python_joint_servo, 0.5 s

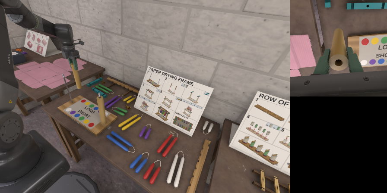R joints -40 45 68 0 67 40, 547 328 215, 0 0 -100, 1 -100 0, 31. Torso joints 448. Base. Camera 88 -502 649, 69 39 -61, 55 -83 8
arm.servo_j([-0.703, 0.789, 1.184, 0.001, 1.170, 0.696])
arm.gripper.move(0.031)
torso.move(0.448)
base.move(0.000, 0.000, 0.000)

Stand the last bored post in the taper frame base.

arm.servo_j([-0.719, 0.564, 1.172, 0.000, 1.407, 0.711])
arm.gripper.move(0.000)
